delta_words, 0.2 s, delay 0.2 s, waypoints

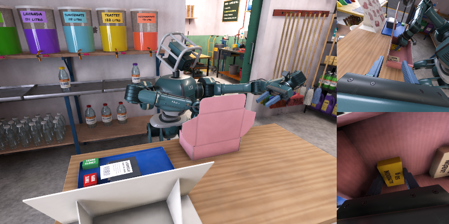R 158 555 819, 11 94 -32, 95 -1 31, 52. L 454 333 880, -82 49 -29, -33 1 94, 50. Base. Camera 1429, 0 40 92, 100 0 0

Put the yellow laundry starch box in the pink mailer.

R left 1 up 1 tipaway 0 open 13 L up 1 away 1 tipaway 0 B500500500
